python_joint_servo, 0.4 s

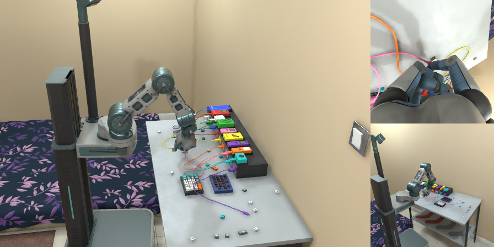R joints 67 -71 40 121 -33 16 -80, 433 47 45, -3 53 -85, -6 85 53, 0, tips 0 21 128, 7 0 152, 0 -19 95, -8 0 153. Torso joints 586. Base. Camera 322 -1707 1115, 6 89 -46, 100 -6 2
arm.servo_j([1.172, -1.238, 0.704, 2.103, -0.585, 0.282, -1.392])
arm.gripper.move(0.000)
arm.move_thumb(0.000, 0.021, 0.128)
arm.move_index(0.007, 0.000, 0.152)
arm.move_middle(0.000, -0.019, 0.095)
arm.move_ring(-0.008, 0.000, 0.153)
torso.move(0.586)
base.move(0.000, 0.000, 0.000)

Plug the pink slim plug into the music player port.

arm.servo_j([1.168, -1.243, 0.693, 2.111, -0.582, 0.276, -1.374])
arm.move_thumb(0.000, 0.027, 0.122)
arm.move_index(-0.010, 0.000, 0.140)
arm.move_middle(0.000, -0.023, 0.098)
arm.move_ring(0.009, 0.000, 0.141)
